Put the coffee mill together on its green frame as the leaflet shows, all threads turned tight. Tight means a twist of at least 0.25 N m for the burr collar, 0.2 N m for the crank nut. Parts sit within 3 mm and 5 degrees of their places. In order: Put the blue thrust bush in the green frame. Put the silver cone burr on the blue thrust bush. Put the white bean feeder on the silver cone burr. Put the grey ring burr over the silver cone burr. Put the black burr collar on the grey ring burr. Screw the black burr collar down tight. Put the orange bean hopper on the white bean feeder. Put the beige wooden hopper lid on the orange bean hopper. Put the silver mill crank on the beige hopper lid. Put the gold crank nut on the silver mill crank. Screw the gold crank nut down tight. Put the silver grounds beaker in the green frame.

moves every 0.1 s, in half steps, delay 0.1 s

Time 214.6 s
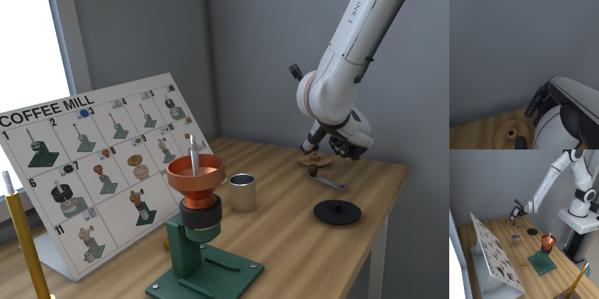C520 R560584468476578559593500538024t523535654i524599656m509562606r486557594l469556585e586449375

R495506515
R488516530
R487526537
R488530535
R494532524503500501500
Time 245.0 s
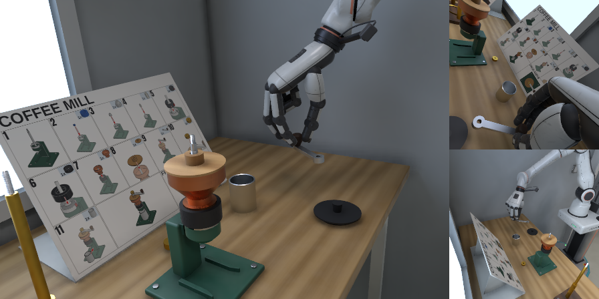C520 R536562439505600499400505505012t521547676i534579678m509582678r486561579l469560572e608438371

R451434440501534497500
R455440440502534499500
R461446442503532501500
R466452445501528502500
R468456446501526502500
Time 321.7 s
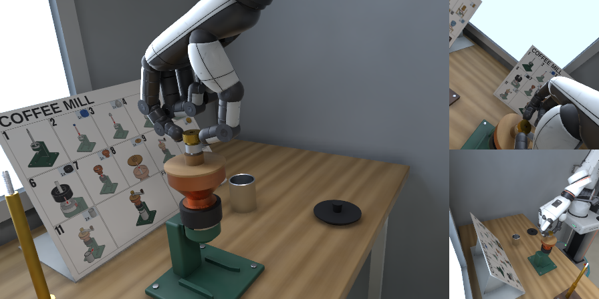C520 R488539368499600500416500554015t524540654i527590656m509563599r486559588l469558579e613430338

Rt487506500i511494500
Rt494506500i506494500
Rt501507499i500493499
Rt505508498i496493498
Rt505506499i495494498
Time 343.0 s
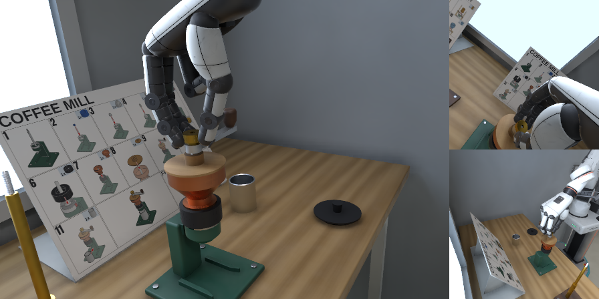C520 R490535366500600499417501555013t520550675i536585678m509585678r486561580l469559572e616429338

R505496502500516500500
R506496504502512499500
R506496504
R503498501500500500500t510532487
hold
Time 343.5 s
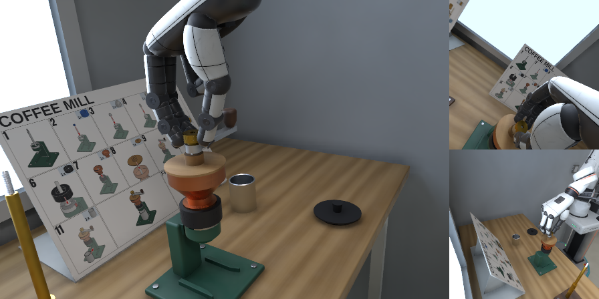C520 R489535366500600500421500561013t520550675i535585678m509585678r486561580l469559572e615429338

hold
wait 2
R504498500500500500500
R503498503500492500500
R501498504500484500500
R501498504500480500500t511532487
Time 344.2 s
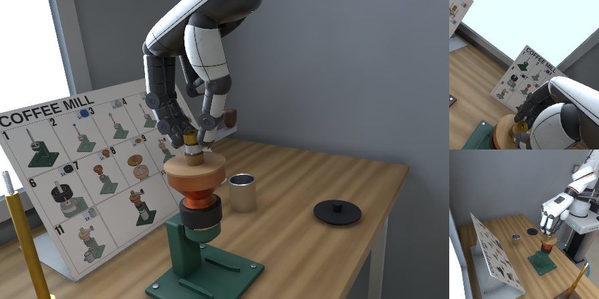C520 R489535366500600500419500558013t521550675i535585678m509584678r486561580l469559572e615429338

R499498503500480500500t508525491i496484494m499486493
Rt501509497i499495498m500496498
Rt497500500i500501500m500502501
Rt497500500m501503501
Rt498499499i500502500m501503500
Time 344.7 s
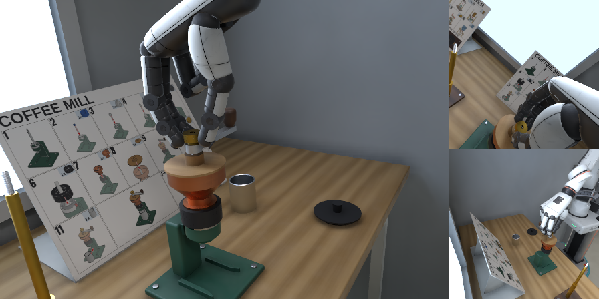C520 R489535367500600500412500547016t523547676i535586678m508584678r486561580l469559572e616429338

R501498502t499499499i500502500m500503500
Rt499496499i500506500m500507499r500499502l500499502
Rt499494500i499506500m500508499r500500505l500500504
Rt499494501i499504500m500505500r500497508l501497507
Rt500497501r500499504l501499504
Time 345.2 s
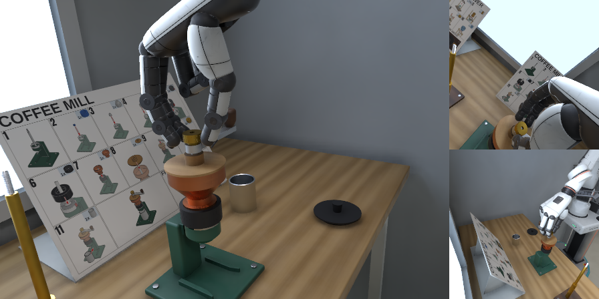C520 R489535367500600500412500547029t521542675i535592678m509592678r486561582l468559574e615429338

R503496501t500500501r500496506l502497505
R504488500r500497505l501498504
R504478500500498500500l501498504
R502466499r500500503
R502460499r500501502l500501502
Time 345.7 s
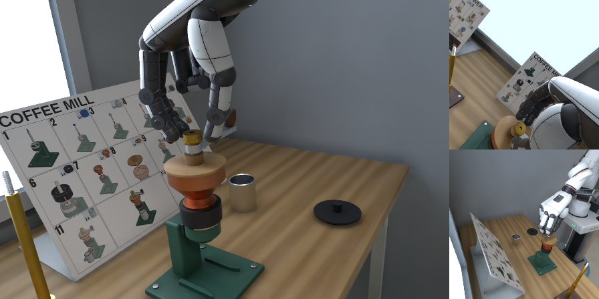C520 R489532367500600500412500547032t521540677i534593678m508594678r486556591l470555583e617429338

R503464501
R503474501
R503484501
hold
hold
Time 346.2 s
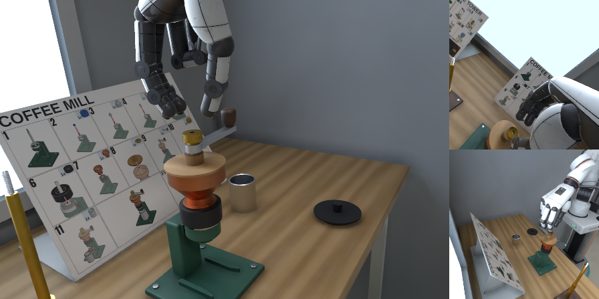C520 R489524367500600500411500546032t521540677i534593678m508594678r486557593l469556585e619429337

hold
Rt500498500i499503501m500499499
Rt500487502i498516503m499488492
Rt500468503i495531503m499470466
Rt501459501i491543499m500470444
Rt500461496i491533496m502484444
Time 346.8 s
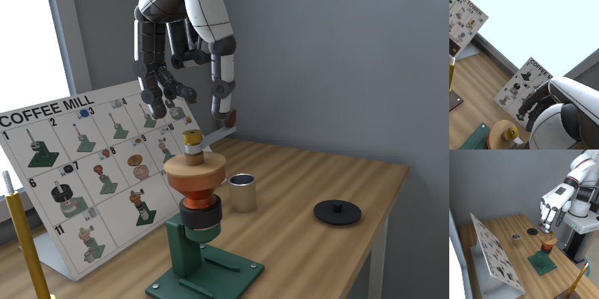C520 R489524367500600500411500546048t521525679i532611681m507577664r486557593l469556585e619429337

Rt500475495i493522495m501498466
hold
Rm500501496
Rt500499500
R505498509499502503500t500510502i500495502
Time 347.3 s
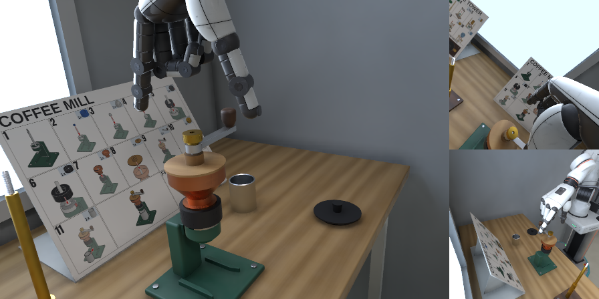C520 R489524367500600500411500546100t521484675i522649676m509562606r486557593l469556585e619429337

R512498519498506507500t500512502i500489502
R523502536497512514500t500514501i500489501
R532510556496518523500i500490500
R541524572495520526500i499489500
R543538578493522526500i499487500
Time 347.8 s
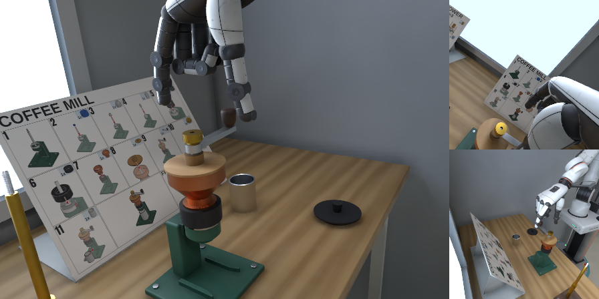C520 R494526377487599498417490556075t521501679i522634678m509562606r486557594l469556585e625429337

R543550578489524526500t500502498i500488500
R542558576486524525500t500508500i500489500
R540564575485524523500t500511500i500495500
R538564571485522521500t500511500i500495500
R539562573482520520500t500510500
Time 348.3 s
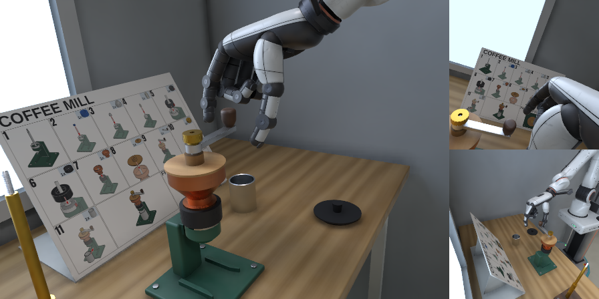C520 R503541396463593491435481574058t521510677i521617678m509562606r486557594l469556585e625429337

R538564571478520521500t500505500i501491500m500500498r500500499l501500499
R534564566478520521500t500499500i500499500m500500499r500500501l501500500
R532562561477520519500t500499500i500501500r500500501
R531562559476520520500t500502500i500504500m500500501
R530562557476520522500
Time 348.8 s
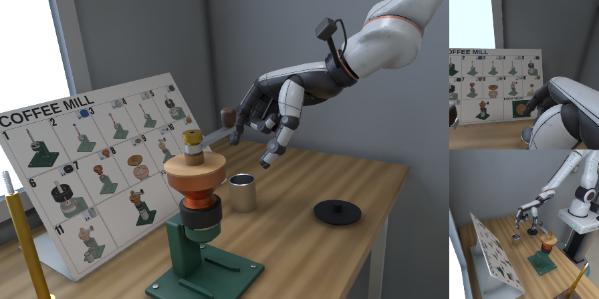C520 R511559413444580480452488587051t521515677i521613678m509562605r486557594l470556585e612431351

R527558554478518521500
R526554550478516521500
R522546541481512518500
R518534530486508514500
R509518518492506507500
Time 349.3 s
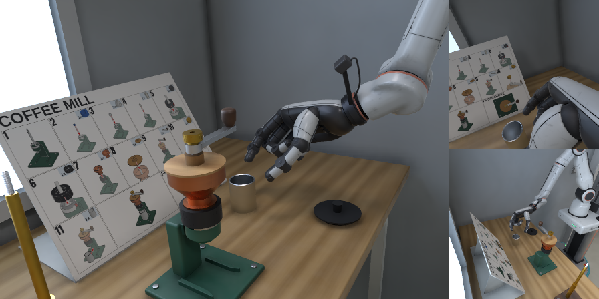C520 R517573426427563474466499594049t521518677i522614678m509562606r486557594l470556585e602441374

hold
R502500499500502500500
hold
hold
R485500495
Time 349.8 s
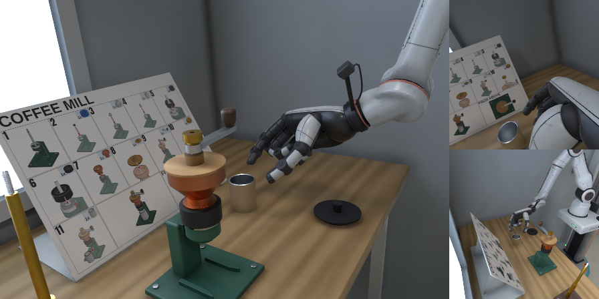C520 R518574428425561474468501595049t521518677i522614678m509562606r486557594l470556585e601444378

R468504489
R456510487502500499500
R456514487
R470522490
R487530494
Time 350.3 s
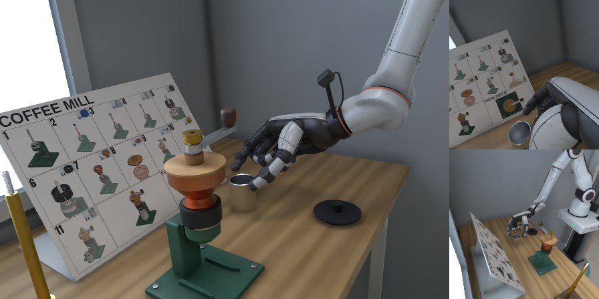C520 R508577425425561474467500595049t521518677i522614678m509562606r486557594l470556585e596446378

R499530498
R502526499
R502514499
hold
hold
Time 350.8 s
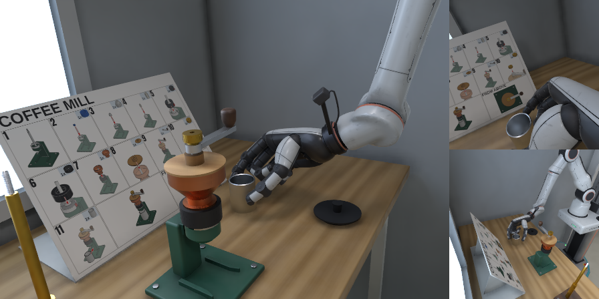C520 R507584425425561475468500595049t521518677i522614678m509562606r486557594l470556585e591451382

Rt500503500i500497500
Rt500505500i500495500
Rt500505500i500495500
Rt500505500i500495500
Rt500504500i500495500
Rt500504500i500495500
Rt500505500i500495500
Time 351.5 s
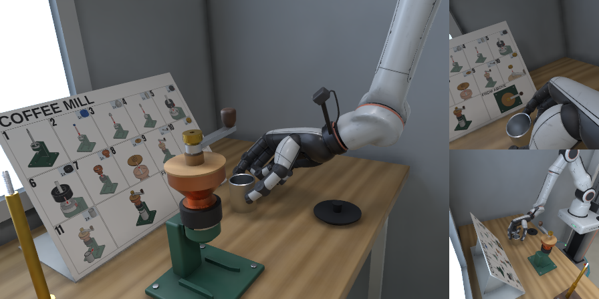C520 R507584425425561475468500595039t521525677i522607678m509562606r486557594l470556585e591451382

Rt500505500i500495500
Rt500505500i500495500
Rt500505500i499500500
Rt500503499i500497499r500500499
Rt501508498i501491498m500500497r500501497l500500498
Rt501513497i502485497m500499495r500500496l501500496
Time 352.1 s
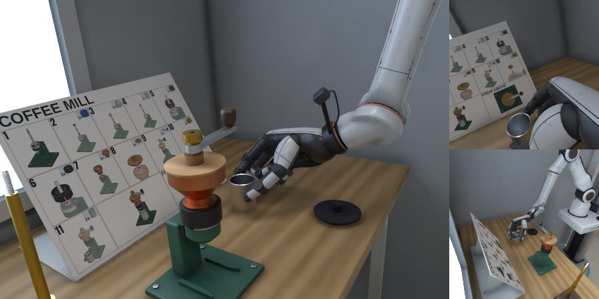C520 R507584425425561475468500595030t521531677i522603678m509562606r486557594l470556584e591451382

Rt501514497i501485497r500500496
Ri501485497m500500495r500500496l501501496
Rm500500495r500500496l501501496
Rm500500496r500501496
Rt501514498m500500496r500501496l500501497
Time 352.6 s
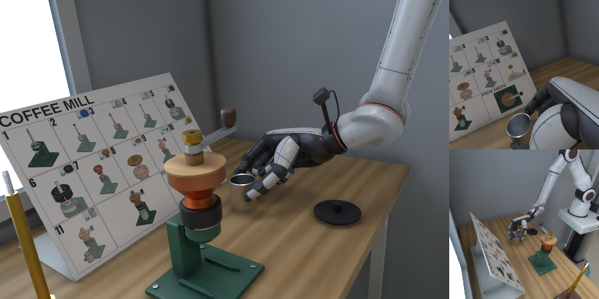C520 R507584425425561475468500595028t521532676i521601678m509561597r486557587l471557578e591451382

Rm500500496r500501496l500501497
R502496499m500500496r499501496l500501497
R502480499m500501496r499501497l500501497
R498464501
R480456503500510504500m500502498r500502498l500501498
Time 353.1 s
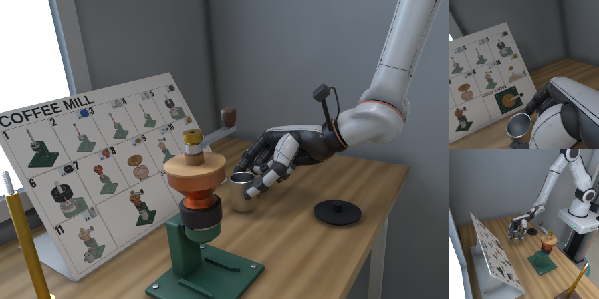C520 R507582425425561475468500595029t521531676i521601678m509562591r486558581l469558573e592450381

R458460501500520511500
R449468479499526513500
R452476452497530514500
R468482429498530511500
R485484411499528509500
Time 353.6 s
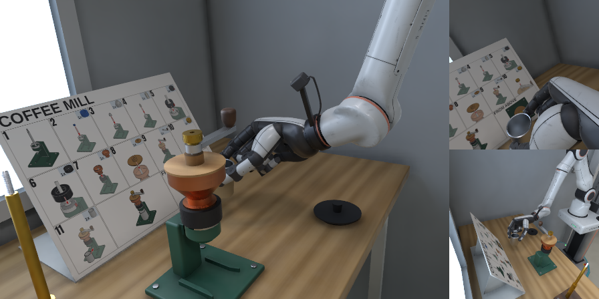C520 R495572420416553491489499599029t521532677i521601678m509564589r486560580l469559572e587446370

R499490419502530506500
R504498443503532503500
R507502467505534502500
R510504488504534500500
R521504492504534499500
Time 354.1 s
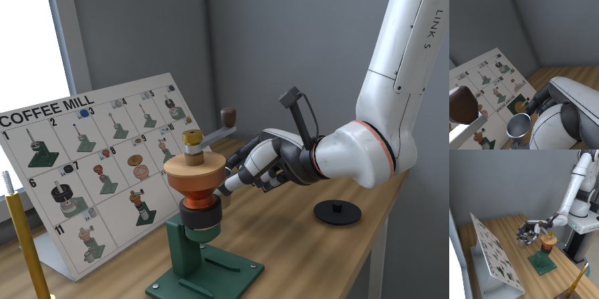C520 R496571406416551518519496598029t521531677i521601678m509564589r486560580l469559572e579445352

R534502487504536499500
R549498471503536497500
R562494450502534495500
R563492431500530494500
R552496413498524494500
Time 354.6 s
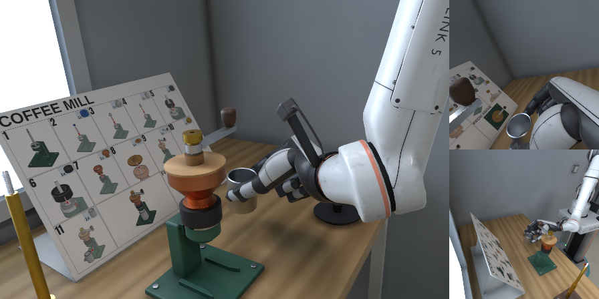C520 R509571398428553545549493587029t521531677i521601678m509564589r486560580l469559572e576445339

R534500403496516495500
R514506398494510496500
R499510397493506498500
R489514399491502499500
R484516403489498500500
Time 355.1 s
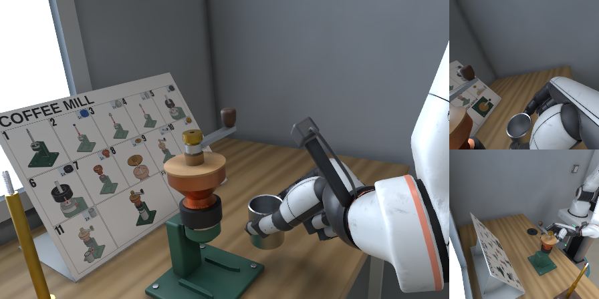C520 R514572371436557551559495580029t521531677i521601678m509564589r486560580l469559572e578445322

R485518405489498500500
R476518432491498499500
R462518478
R458518512
R466514522497498499500
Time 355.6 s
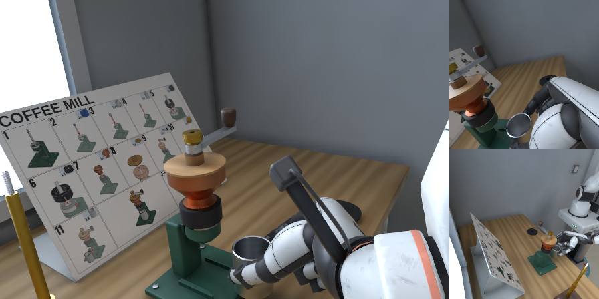C520 R507577354436560547559499581029t521531677i521601678m509564589r486560580l469559572e575449313

R477506518
hold
hold
hold
R501500502
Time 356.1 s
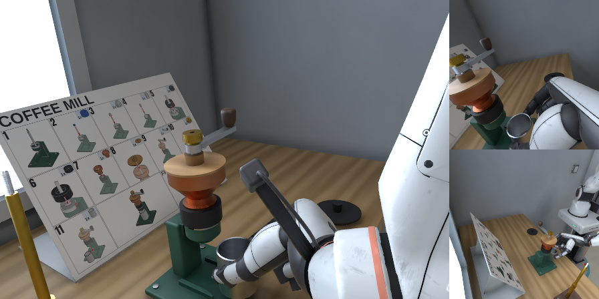C520 R502579357436561546558500581029t521531677i521601678m509564589r486560580l469559572e572451315

R497504503500498500500
R496506506
R496504506
R495504504
R495504504
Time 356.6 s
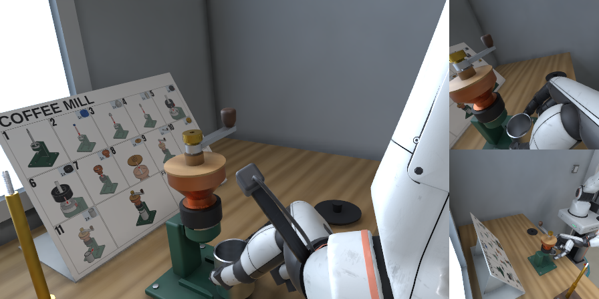C520 R501580358436561546558500582029t521531677i521601678m509564589r486560580l469559572e571452315

R498504505
R498504505
R496506506
R496504506
R504498499
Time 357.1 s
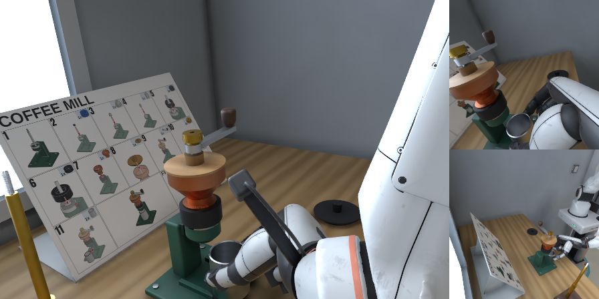C520 R499582360435561546558500582029t522531677i521601678m509564589r486560580l469559572e569454316

hold
R504498500
hold
hold
hold
R497498508
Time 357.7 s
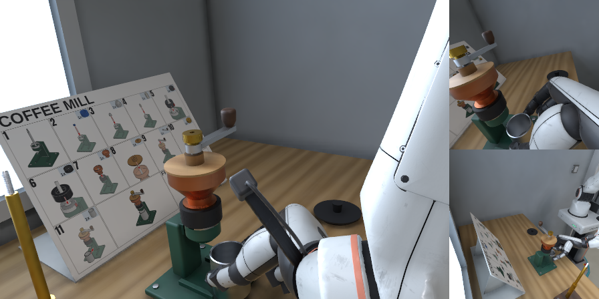C520 R500582359435561546558500582030t521531677i521601678m509564589r486560580l469559572e569453316

R490496512
R485496517
R482496515
R480496516
R480498516
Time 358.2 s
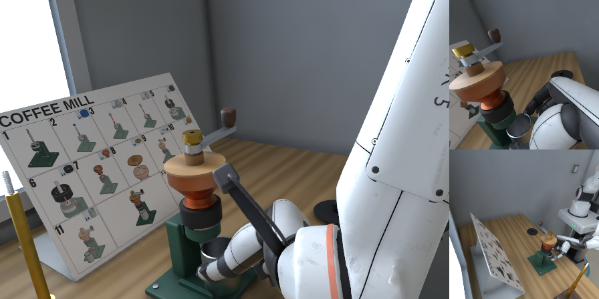C520 R495581363436561546558500582029t521531677i521601678m509564589r486560580l469559572e568454318

R482498515
R483498513
R488498509
R494498507
R497498503
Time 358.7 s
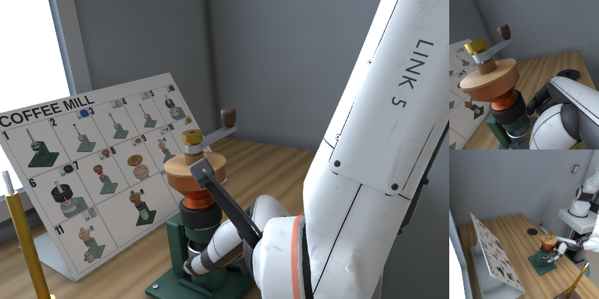C520 R491582366436561546558500582029t521531677i521601678m509564589r486560580l469559572e566455320

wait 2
Rt501511498i502489498r500501499
Rt500504500i500496500r500501500
Rt500499500i500501500r500499500
Rt500499500i500501500r500499500
Rt500498500i500502500
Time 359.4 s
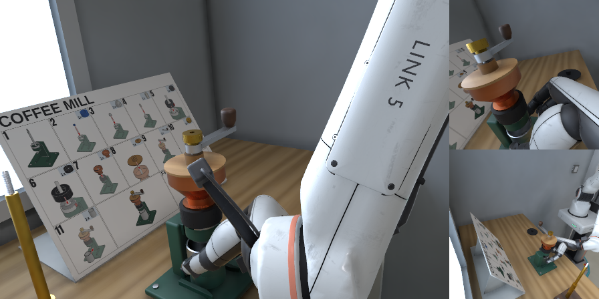C520 R490582367436561546558500582032t520530677i521603678m509564589r486560580l469559572e566456320

Rt500498500i500502500
Rt501494500i500505500m500499502r500500502l500499502
Rt501495500m500499508r500499505l501496504
Rm500499508l500499506
Rm500500509r500498509l500499504
R504498499t500498500i500502500m500500508l501499507
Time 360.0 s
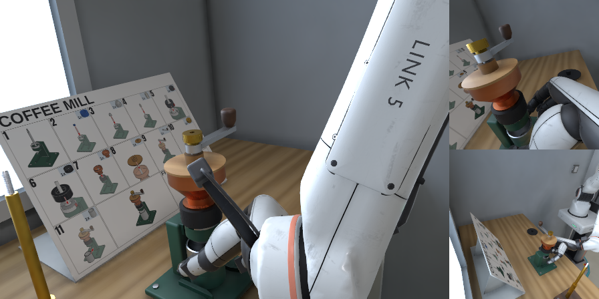C520 R490581367435561546558500582040t521524677i521608678m509562596r486559584l469556576e566456320

R515496490t500493500i500508500r499499506
R533492479m500500504l501499505
R554480467r500500503
R567468457
R570452454
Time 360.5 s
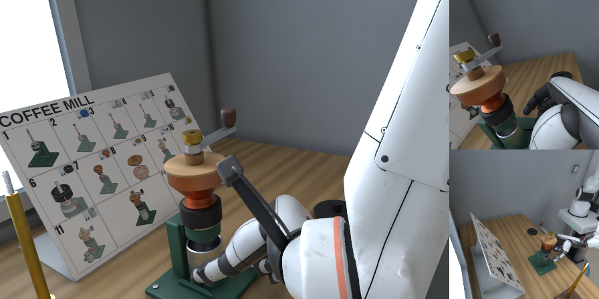C520 R499579361435561545558500582050t521517677i521616678m509562605r486557593l470555584e570452318

R567440457500502500500
R561434464
R552436467
R538450477
R525466486
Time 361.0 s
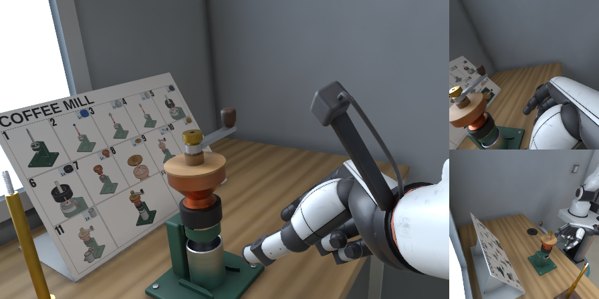C520 R515562349435561545558500582050t521517677i521616678m509562605r486557594l470555584e589440316

R510484494
R504496499
hold
hold
hold
